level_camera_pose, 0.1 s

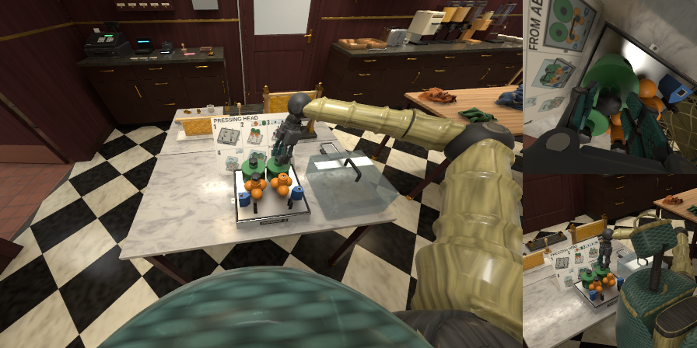R 83 509 584, -23 97 -9, 37 1 -93, 49. Base. Camera 700, 0 73 68, 100 0 0
R521627396477597491537501407049 B500500500

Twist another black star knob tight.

R520627396480597487556500417049
